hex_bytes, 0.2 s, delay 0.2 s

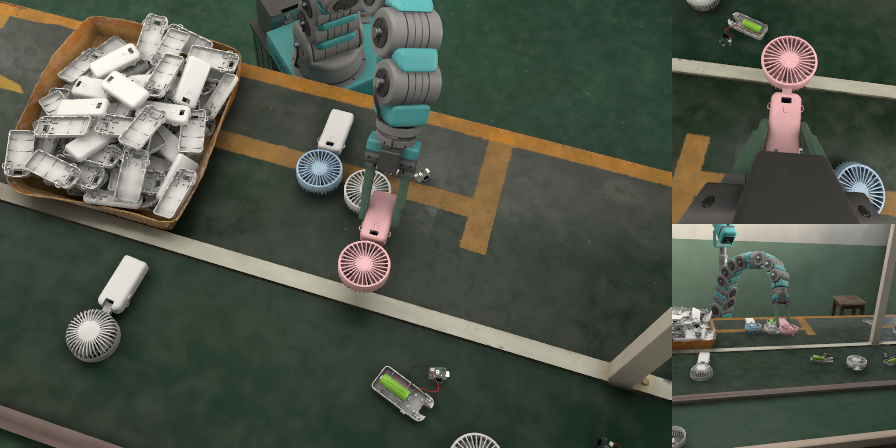R 65 1094 579, -15 84 -53, -96 0 28, 43. Camera 1922, -1 89 46, 100 1 0

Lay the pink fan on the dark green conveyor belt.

94293C8CE8008008008FC
